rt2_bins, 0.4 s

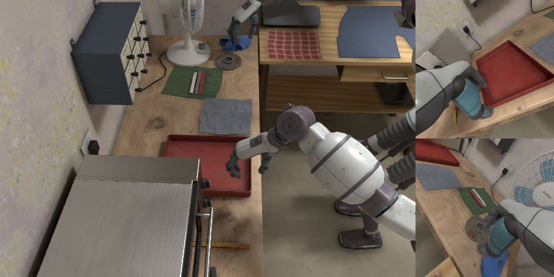R 662 -380 934, 0 -1 -100, 89 45 0, 47, tips 21 24 153, 30 92 155, 6 92 155. L 637 356 924, -1 1 -100, -100 -8 1, 55, tips 21 -20 153, 30 -96 155, 6 -96 155. Base. Camera 677 1075 1855, 8 -67 -74, -100 -7 -4

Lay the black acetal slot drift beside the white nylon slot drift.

0 128 128 128 128 128 128 155 128 128 128 128 128 128 128 128 128 117 195 125 128 128 135 138 128 128 128 128 128 128 128 128 128 128 128 128
